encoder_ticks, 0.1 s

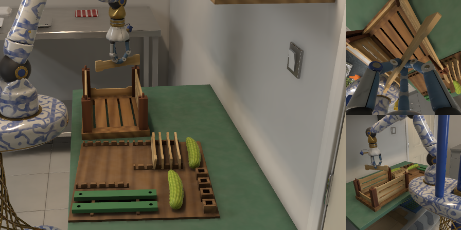R joints -32 18 -2 100 0 63 97, 437 224 251, -1 -1 -100, 40 -92 1, 2, tips 0 -13 146, 5 5 143, -5 5 144. Torso joints 572. Base. Camera 345 -1760 956, 15 89 -43, 99 -15 2
1682,2252,2029,3184,2052,2764,3151,2,0,-13,146,5,5,143,-5,5,144,572,0,0,2048

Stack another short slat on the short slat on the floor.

1611,2289,2031,3134,2051,2773,3327,18,0,10,131,-18,-10,124,18,-11,124,572,0,0,2048
